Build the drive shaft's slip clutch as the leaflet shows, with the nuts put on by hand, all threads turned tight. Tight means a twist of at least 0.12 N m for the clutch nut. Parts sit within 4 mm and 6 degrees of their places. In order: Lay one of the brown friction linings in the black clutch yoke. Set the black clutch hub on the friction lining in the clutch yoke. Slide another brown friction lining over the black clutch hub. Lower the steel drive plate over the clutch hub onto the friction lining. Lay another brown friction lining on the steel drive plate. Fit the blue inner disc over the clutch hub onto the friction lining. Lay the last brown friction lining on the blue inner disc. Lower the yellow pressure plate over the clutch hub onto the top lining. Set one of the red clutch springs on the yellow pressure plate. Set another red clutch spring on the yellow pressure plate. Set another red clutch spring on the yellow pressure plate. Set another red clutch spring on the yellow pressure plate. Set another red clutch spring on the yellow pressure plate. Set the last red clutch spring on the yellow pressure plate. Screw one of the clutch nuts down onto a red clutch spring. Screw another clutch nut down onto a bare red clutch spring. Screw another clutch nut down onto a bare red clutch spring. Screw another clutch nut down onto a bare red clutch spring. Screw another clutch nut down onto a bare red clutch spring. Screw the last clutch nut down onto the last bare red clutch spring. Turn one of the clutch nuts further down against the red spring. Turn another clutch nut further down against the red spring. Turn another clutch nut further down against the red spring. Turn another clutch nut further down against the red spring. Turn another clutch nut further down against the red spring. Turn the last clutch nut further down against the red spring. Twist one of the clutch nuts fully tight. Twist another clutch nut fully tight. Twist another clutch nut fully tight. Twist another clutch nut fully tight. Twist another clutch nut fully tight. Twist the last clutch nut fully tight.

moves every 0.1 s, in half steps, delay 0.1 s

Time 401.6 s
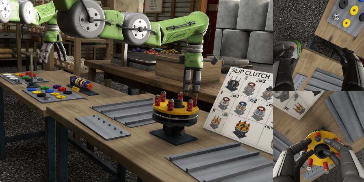C513 R554561534500600500492500400028t519475646i518520647m482520647r482480647e494504486 L392553646500600500546500589126t519574647i518426647m482426646r482574647e377495569

Rt500503501
R498500496t500502501
R498512499t500507498i500491497m500491497r500509497
R498524499501500498500t500501500i500501500m500501500r500499500
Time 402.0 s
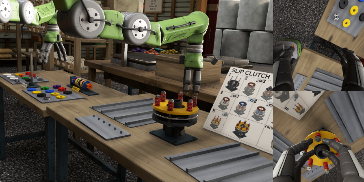C513 R554561534500600500492500400023t519480646i518519647m482519647r482481647e494504486 L392553646500600500546500589126t519574647i518426647m482426646r482574647e377495569

R498518499
Ri500507502
hold
Ri500501500
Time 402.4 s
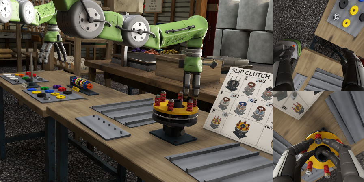C513 R554564535501600500492500400024t519480646i518520647m482519646r482481646e494506486 L392553646500600500546500589126t519574647i518426647m482426646r482574647e377495569

Rt500502500i500497500m500498500r500502500
R498500499500502500500t500505500i500494500m500495500r500505500
hold
R498498499502502501500t500505500i500494500m500495500r500505500
Rt500505500i500499499m500495500r500505500
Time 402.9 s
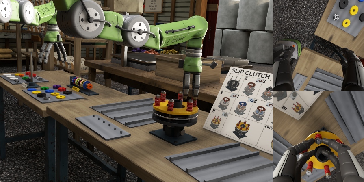C513 R554565535500600500491500400016t519484646i518516647m482515647r482485646e494506486 L392553646500600500546500589126t519574647i518426647m482426646r482574647e377495569

R498498496t500502500m500495500r500505500
Rt500499500m500495500r500505500
Ri500499500m500495500r500505500
Rm500495500r500505500
